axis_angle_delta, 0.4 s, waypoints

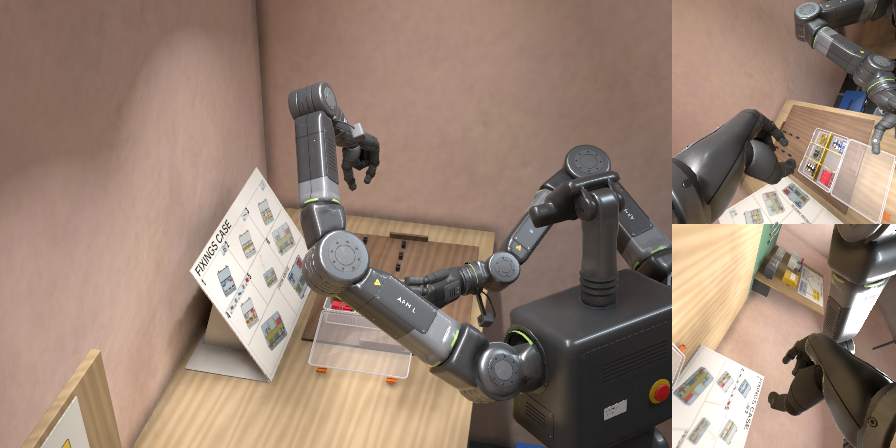R 343 268 207, 68 72 -15, -70 70 16, 33, tips 15 14 124, 15 79 125, 6 43 74, -10 40 66, -21 39 60. L 502 253 384, 0 0 -100, -26 97 0, 12, tips 15 -28 124, 15 -66 125, 6 -43 74, -10 -40 66, -21 -39 60. Camera -765 920 1221, 75 -36 -55, -44 -90 -1

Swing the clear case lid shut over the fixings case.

right position: 1.5 -2.6 -3.4; rotation: 0.17 0.91 -0.39 39.4; thumb: 0.0 0.0 0.0; middle: 0.0 0.0 -0.1; ring: 0.0 0.0 -0.1; little: 0.0 0.0 0.0
left position: 0.0 0.0 0.1; rotation: 0.10 -0.90 0.43 0.1; gripper: 1.1; thumb: 0.0 0.0 0.0; index: -0.1 0.1 0.0; middle: 0.0 0.0 0.0; ring: 0.0 0.0 0.0; little: 0.0 0.0 0.0
